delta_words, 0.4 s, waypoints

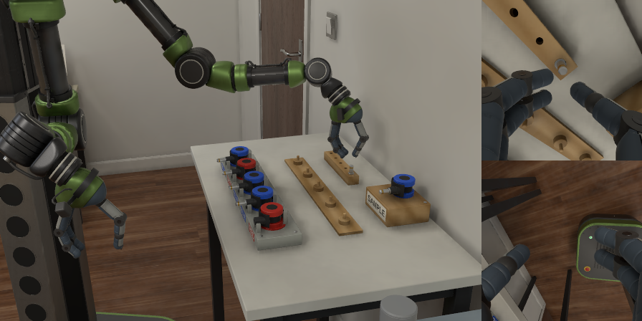R -286 536 894, 14 99 -1, -99 14 4, 62, tips 0 -40 146, 12 39 147, -12 39 146. L 285 576 1422, 11 99 -8, 83 -14 -54, 16, tips 0 17 145, 12 -16 146, -12 -16 147. Base. Camera 1510, -1 39 92, 100 3 0

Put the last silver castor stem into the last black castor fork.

R right 0 tipaway 0 open 1t500500500i500501500m500500500 L right 6 down 44 near 5 tipaway 0 open 3t500502500i500499500m500499500 B500500500
